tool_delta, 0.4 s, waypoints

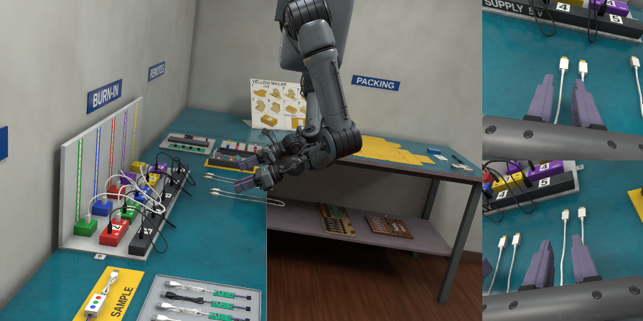R 82 541 1671, -86 50 -8, -2 12 99, 27. L 72 566 1505, -86 50 4, 5 0 100, 27. Base. Camera 605, 4 30 95, 99 -14 0

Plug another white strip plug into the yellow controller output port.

R500500501500500501500 L519502552500500499500
